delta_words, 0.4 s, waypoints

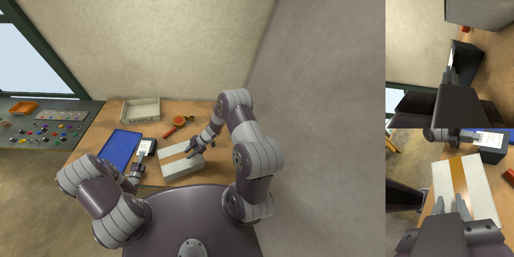R -28 703 340, -60 77 -22, -36 -1 93, 30. L -334 797 384, 7 0 100, 0 100 0, 0. Base. Camera 872, 0 80 60, 100 0 0

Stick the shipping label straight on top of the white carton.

R right 0 L up 3 tipaway 0 B500500500
